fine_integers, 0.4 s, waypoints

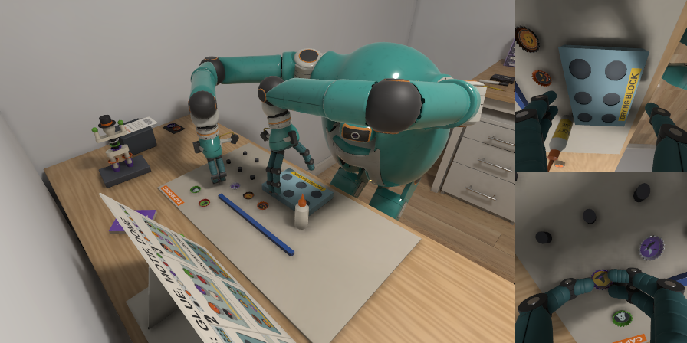R 519 -208 12, -1 1 -100, 33 94 0, 17, tips 0 -18 130, 12 16 131, -12 16 131. L 398 -2 59, -1 31 -95, -100 0 0, 126, tips 0 73 145, 12 -71 147, -12 -71 147. Base. Camera 880 442 557, -51 -63 -59, -75 66 -5
51869,-20764,1228,-5235,-30841,-44,1666,0,-1750,12987,1151,1633,13059,-1151,1618,13075,39832,-198,5920,-20569,20501,3316,12610,0,7265,14550,1152,-7069,14665,-1152,-7091,14706,0,0,0

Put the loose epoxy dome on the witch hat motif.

51875,-20764,1255,-5236,-30844,-46,1315,0,-1598,12884,1152,1533,13059,-1151,1417,12975,39825,-448,6686,-20567,20485,3335,12610,0,7295,14556,1151,-7059,14675,-1152,-7113,14716,-4,-5,0
